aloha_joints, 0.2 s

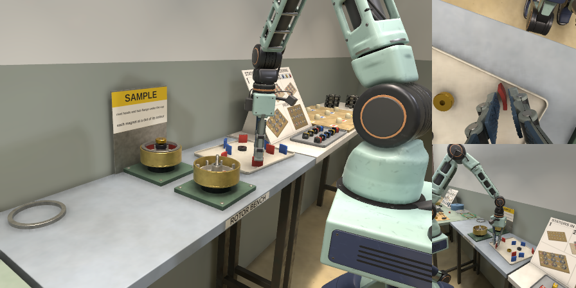R joints 21 23 -21 118 12 41 -74, 354 -262 49, 0 0 -100, -41 91 0, 17. Torso joints 280. Base. Camera 61 640 358, 42 -86 -29, -89 -45 4
[0.372, 0.406, -0.361, 2.062, 0.217, 0.709, -1.292, 0.13, 0.280, 0.000, 0.000, 0.000]

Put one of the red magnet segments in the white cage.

[0.374, 0.408, -0.361, 2.060, 0.217, 0.710, -1.294, 0.00, 0.280, 0.000, 0.000, 0.000]
